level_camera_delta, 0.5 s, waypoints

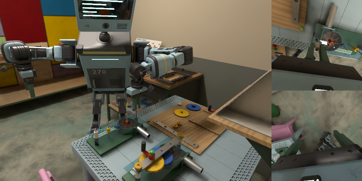R -559 377 823, 0 100 -1, -65 1 76, 110. L 15 455 818, 0 100 0, -73 0 -68, 18. Base. Camera 1308, 1 40 92, 100 -2 0

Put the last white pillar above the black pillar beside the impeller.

R500500500501500500500 L500506500500499500493 B500500500
